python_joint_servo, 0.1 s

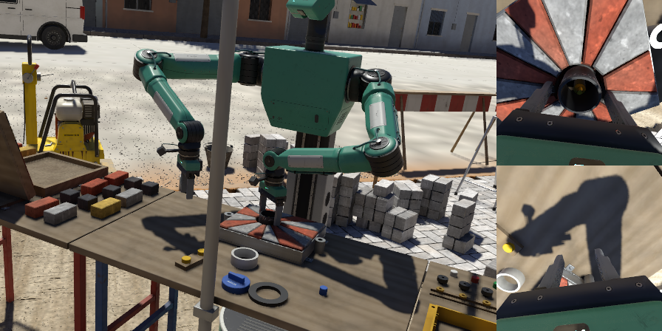R joints 91 44 -118 108 -99 64 -74, 529 -225 139, 0 0 -100, -65 -76 0, 54. L joints 68 21 -109 115 -121 76 65, 375 22 65, 1 0 -100, -58 -81 -1, 91. Torso joints 809. Base. Camera 1891 610 748, -87 -39 -30, -44 89 9
right.servo_j([1.586, 0.776, -2.057, 1.885, -1.720, 1.111, -1.293])
right.gripper.move(0.054)
left.servo_j([1.189, 0.369, -1.894, 2.007, -2.114, 1.335, 1.142])
left.gripper.move(0.091)
torso.move(0.809)
base.move(0.000, 0.000, 0.000)

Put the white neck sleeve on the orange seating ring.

left.servo_j([1.210, 0.375, -1.876, 2.032, -2.090, 1.355, 1.147])
